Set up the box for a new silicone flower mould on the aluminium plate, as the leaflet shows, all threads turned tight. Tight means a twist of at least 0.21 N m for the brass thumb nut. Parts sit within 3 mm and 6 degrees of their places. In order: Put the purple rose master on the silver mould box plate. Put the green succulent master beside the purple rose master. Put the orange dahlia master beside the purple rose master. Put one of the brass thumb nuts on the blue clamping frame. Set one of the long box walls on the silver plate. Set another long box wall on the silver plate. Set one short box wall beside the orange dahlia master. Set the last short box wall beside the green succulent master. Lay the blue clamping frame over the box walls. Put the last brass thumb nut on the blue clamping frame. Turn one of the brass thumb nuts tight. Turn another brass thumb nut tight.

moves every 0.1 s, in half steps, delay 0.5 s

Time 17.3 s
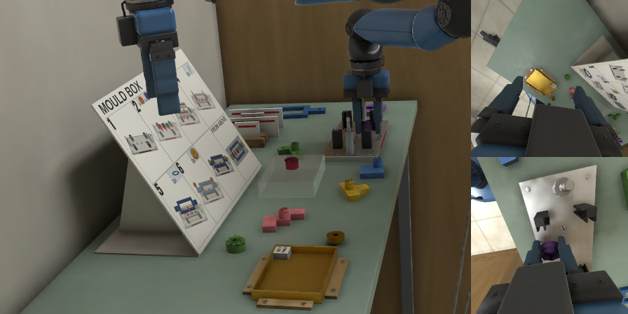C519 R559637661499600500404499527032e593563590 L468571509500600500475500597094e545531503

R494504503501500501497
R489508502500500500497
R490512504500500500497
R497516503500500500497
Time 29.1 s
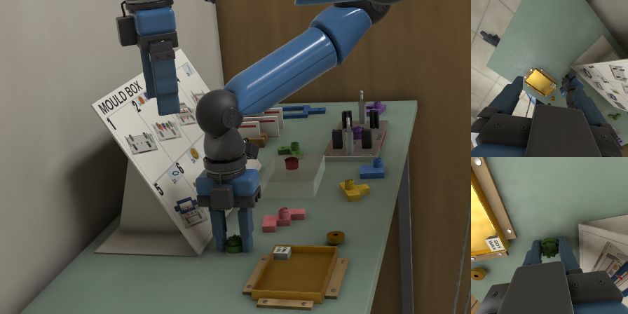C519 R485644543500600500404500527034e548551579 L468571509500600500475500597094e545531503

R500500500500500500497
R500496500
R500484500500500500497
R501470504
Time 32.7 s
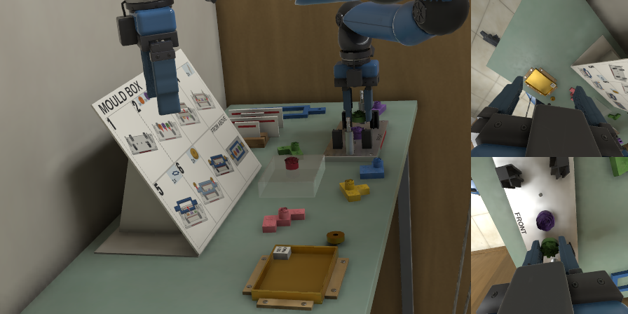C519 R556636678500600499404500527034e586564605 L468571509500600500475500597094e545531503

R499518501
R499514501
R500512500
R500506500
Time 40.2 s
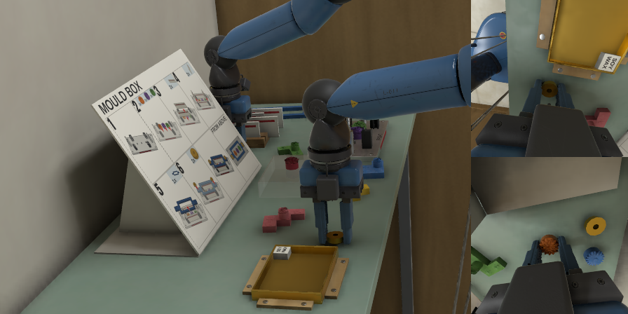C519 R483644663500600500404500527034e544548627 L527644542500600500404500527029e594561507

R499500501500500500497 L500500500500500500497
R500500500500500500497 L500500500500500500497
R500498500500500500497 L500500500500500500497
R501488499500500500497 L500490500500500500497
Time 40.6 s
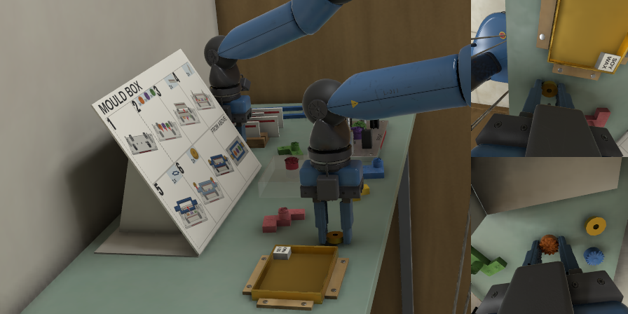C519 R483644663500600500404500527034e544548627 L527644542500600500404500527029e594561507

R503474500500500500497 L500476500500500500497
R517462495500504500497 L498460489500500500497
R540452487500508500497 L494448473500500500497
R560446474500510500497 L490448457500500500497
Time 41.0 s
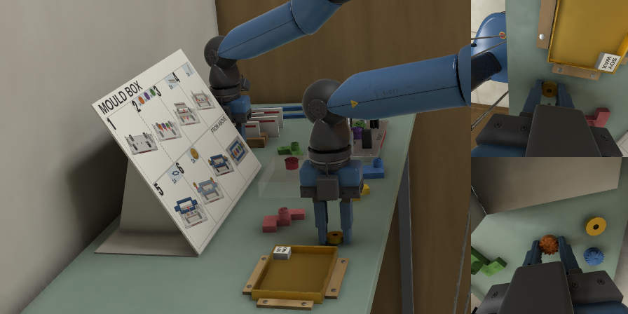C519 R483644663500600500404500527034e544548627 L527644542500600500404500527029e594561507

R577446453500510500497 L483462431500500500497
R579452429499508499497 L475474408500500500497
R560462406499498499497 L471486398
R535472397499490499497 L471492398
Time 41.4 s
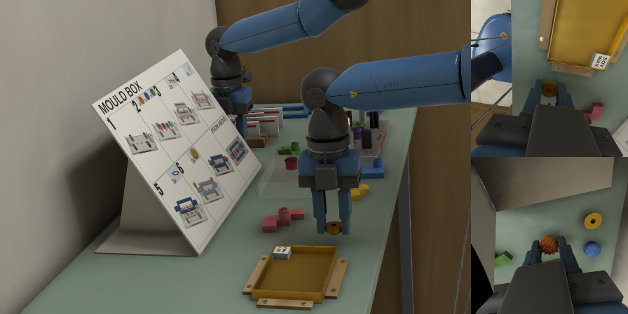C519 R485638663500600500404500529034e548551625 L526638540500600500404500527029e596561506

R514484406499488499500 L471492401
R500494429500490500500 L472490408
R499500463 L477490426
R499500490 L484492447500500500497
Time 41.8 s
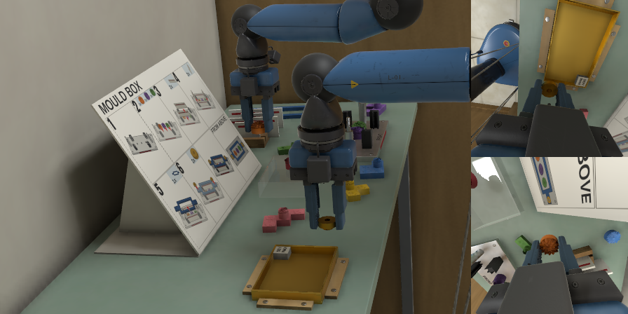C519 R501627651500600500406500535034e568561613 L522630524500600500404500527029e598562502

R500500500497500500497 L492494474500500500497
R500500500497500500497 L499498493499500501497
R500500500500500500497 L500500500497500500497
R501498501500500500497 L501500501499500499497
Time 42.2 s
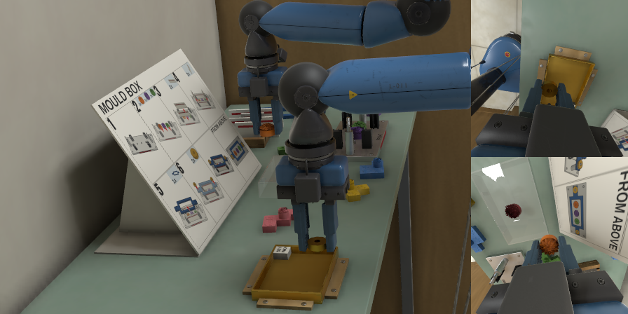C519 R503624633500600501404500527034e578563605 L516628503500600501404500527029e596562498

R500498500500500500497 L500498500500500500497
R500500500500500500497 L500500500500500500497
R500500500500500500497 L500500500500500500497
R500500500500500500497 L500500500500500500497
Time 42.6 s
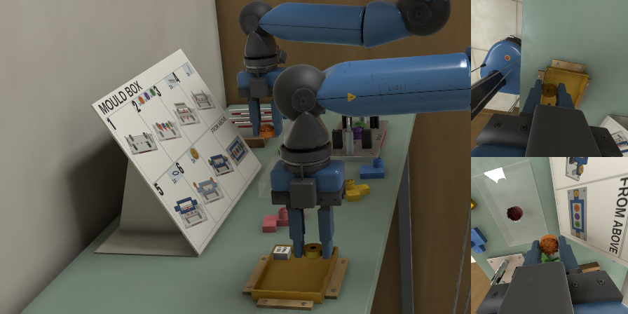C519 R503624633500600500404500527034e578563605 L515628498500600500404500527029e595561497

R500500500500500500497 L501498501500500500497
R500500500500500500497 L501498501500500500497
R500498500500500500497 L500500500500500500497 B499496498
R500498500500500500497 L501500499500500500497 B496490496
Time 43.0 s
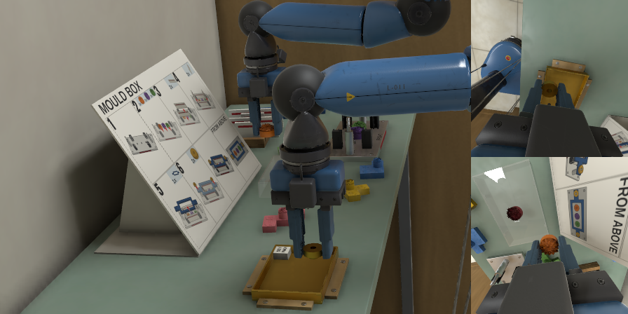C519 R503624633500600500404500527034e578563605 L515628498500600500404500527029e594561497

R500500503500500500497 L501498501500500500497 B492483494
R503502506500500500497 L501496507499500501497 B489477492
R504502507499500501497 L501496507499500501497 B486472489
R503500506499500501497 L503498506500500500497 B484467487
R501500504500500500497 L501498501500500500497 B482464486
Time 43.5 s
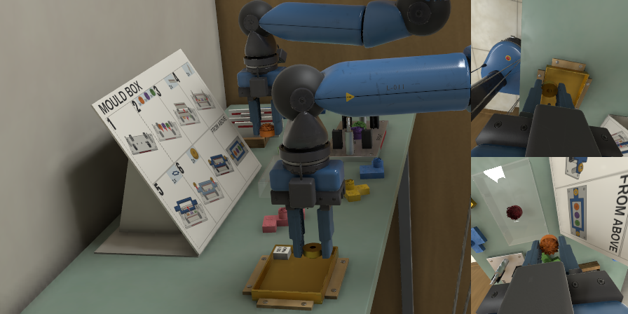C519 R504623634500600500404500528034e578563605 L515628499500600500404500527029e594561498

R500500500500500500497 L500498500500500500497 B481461485
R500500500500500500497 L500498500500500500497 B480459484
R501498499500500500497 L501498501500500500497 B479457484
R501500501500500500497 L501498501499500501497 B479457484
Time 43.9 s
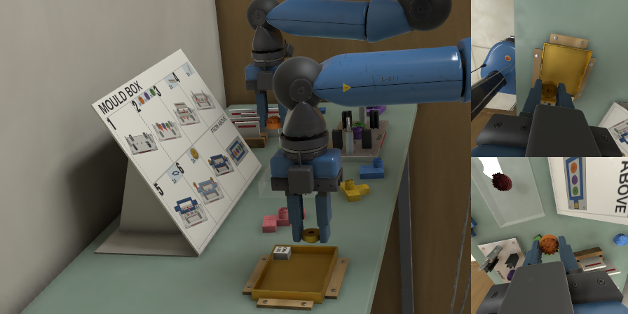C519 R508624649500600500405500530034e582563617 L516628514500600500405500530029e595561509

R501500501500500500497 L501498501499500501497 B479458484
R501498501500500500497 L501500501500500500497 B480459484
R501498499500500500497 L500500497501500499497 B481462485
R500498497500500500497 L500500497500500500497 B483465486
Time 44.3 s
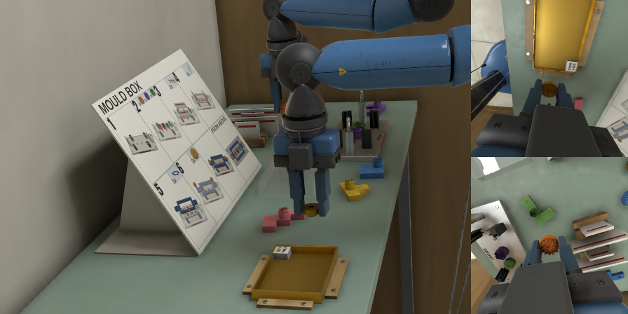C519 R517624673500600500406500535034e589563637 L518628538500600500406500535029e597561528

R499498496500500500497 L500500497500500500497 B485469488
R500498497500500500497 L500500497500500500497 B488474490
R499500499500500500497 L497500497500500500497 B490480492
R500500497500500500497 L497500497500500500497 B493485494
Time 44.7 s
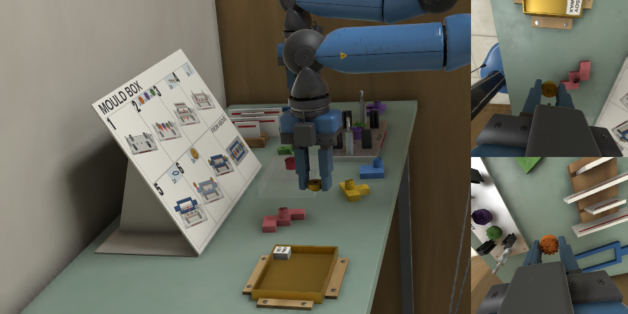C519 R528624699500600500408500539034e597563659 L522627564500600500408500539029e600561550

R499498496501500499497 L499500496501500499497 B496491497
R499498496501500499497 L502500496503500500497
R499498496500500500497 L499502496501500501497
R499498496501500501497 L499502496500500500497
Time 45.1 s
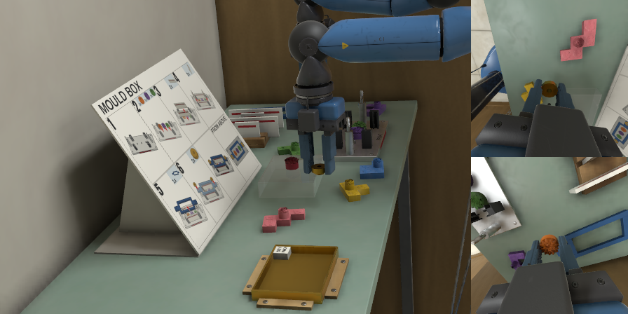C519 R536624716500600500410500543034e604563675 L525627581500600499409500542029e603561566

R499498499501500501497 L500500500500500500497
R501500501500500500497 L501498501500500500497
R503500503499500499497 L503498503500500500497
R501500501500500500497 L501498501500500500497
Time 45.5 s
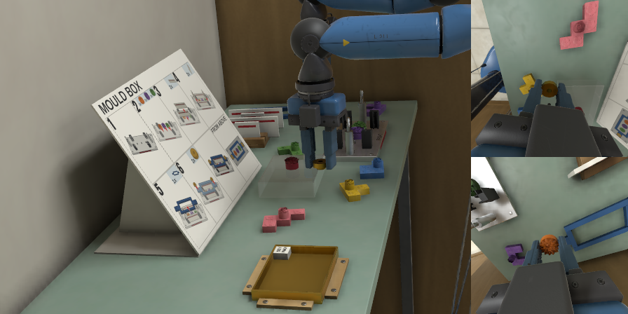C519 R538624721500600500410500543034e606563680 L526627585500600500410500543029e604561571

R500500500500500500497 L500498500500500500497
R499498499500500500497 L499500499500500500497
R499498499500500500497 L499500499500500500497
R503500492500500500497 L501498499500500500497
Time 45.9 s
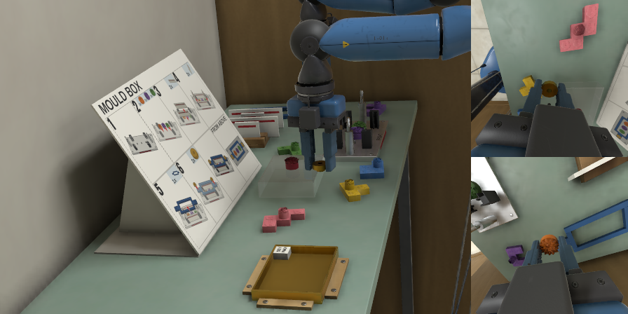C519 R537624720500600500410500543034e607563679 L526628585500600500410500543029e604561571

R508500471500498500497 L503498500500500500497
R512500442500494500497 L501498501500500500497
R516498417500492500497 L500498500500500500497
R521498402500492500500 L500500500500500500497
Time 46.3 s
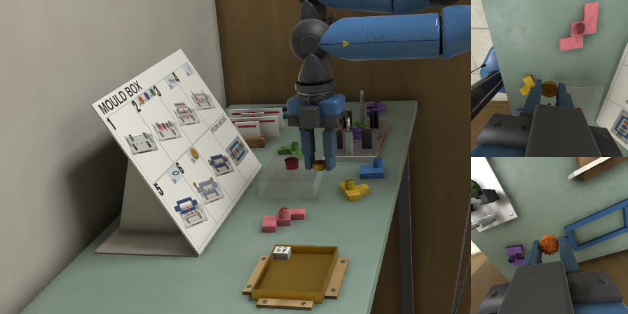C519 R537624720500600500410500543034e606563680 L526628585500600500410500543029e604561571

R522498395500492500497 L500500497500500500497
R521500393499492501497 L500498500500500500497
R521500393497492500497 L500498500500500500497
R521500393497492500497 L500500500500500500497
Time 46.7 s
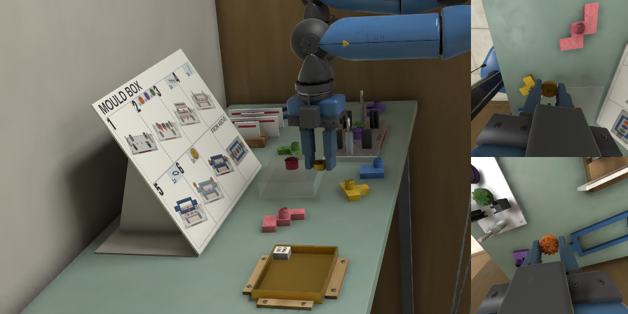C519 R539624711500600500409500541034e610564677 L526627585500600500410500543029e604562571

R521500393499492499497 L500500500500500500497
R521506396500492500497 L500500500500500500497
R518526407499492501497 L500498500500500500497
R513546428497494500497 L500498500500500500497
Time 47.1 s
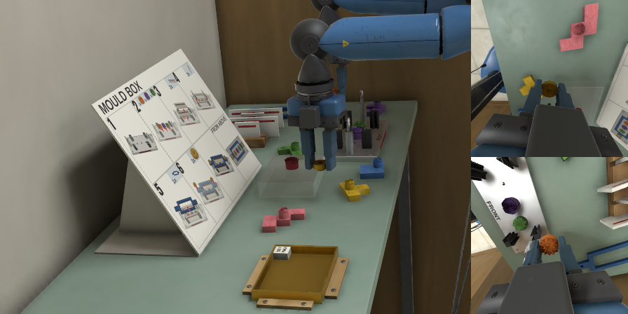C519 R544624688500600501406500535034e622564673 L526627585500600500410500543029e604561571

R506560462497496500497 L500500500500500500497
R500558489497500500497 L501500501500500500497
R500534500499500499497 L501500501500500500497
R500508500500500500497 L500500500500500500497
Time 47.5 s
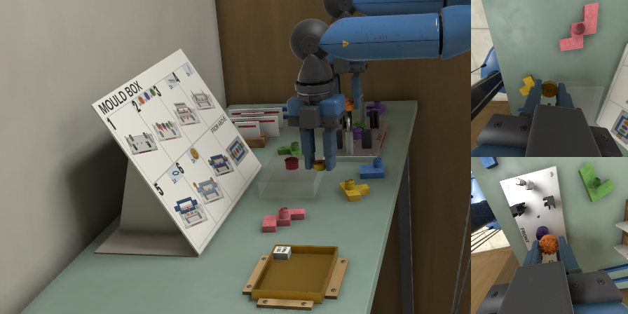C519 R549625666500600501404499529034e628563676 L526627585500600500410500543029e604561571

R500498500 L500498500500500500497
R501500501500500500497 L500498500500500500497
R500500500500500500497 L500498500500500500497
R500502500500500500497 L500500500500500500497
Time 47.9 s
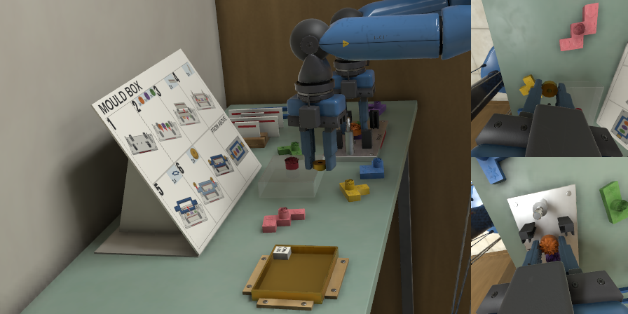C519 R551637658501600500404500527034e627563678 L526627585500600500410500543029e604561571

R500510500500500500497 L500500500500500500497
R500516500499500501497 L500500500500500500497
R500516500499500501497 L501498499500500500497
R501514501500500500497 L501498499500500500497
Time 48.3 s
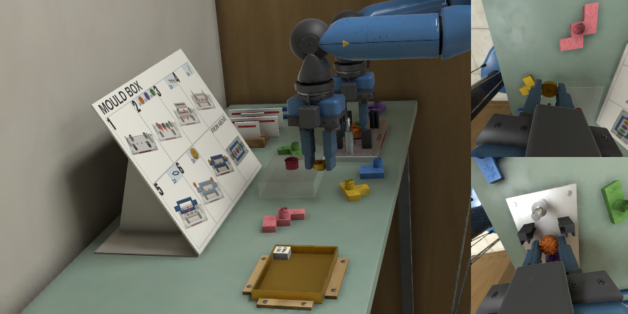C519 R551637659500600500404500527034e626563678 L526627585500600500410500543029e604561571

R500512500500500500497 L500500500500500500497
R500508500 L500500500500500500497
L500498500500500500497
L501498501500500500497
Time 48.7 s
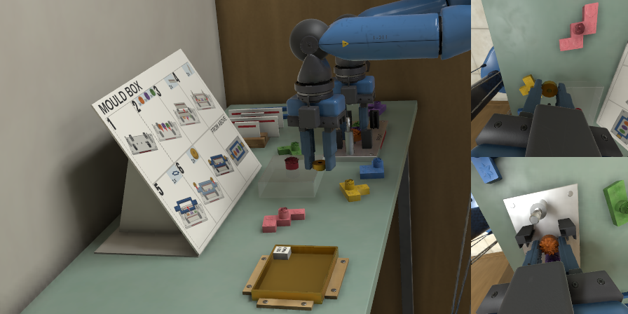C519 R550639658500600500404500527034e626563677 L526627585500600500410500543029e604561571

R500502500500500500497 L500500500500500500497
R500502500500500500497 L500500500500500500497
R500502500500500500510 L500500500500500500497
L500500500500500500497
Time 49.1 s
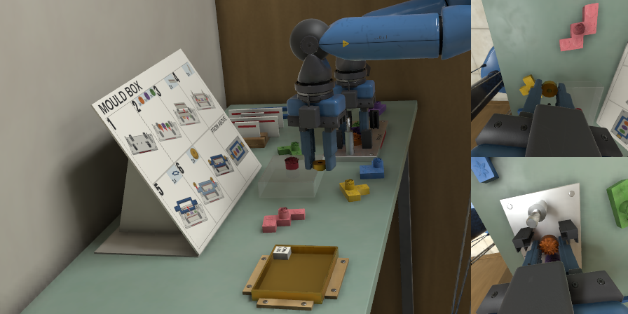C519 R550641658500600500404500527034e626563677 L526627585500600500410500543029e604561571

L500500500500500500497
L499498501500500500497
L499498501500500500497
L500498500500500500497
R501494501 L501500499500500500497
R501480501 L500500500500500500497
R500464500 L500500500500500500497
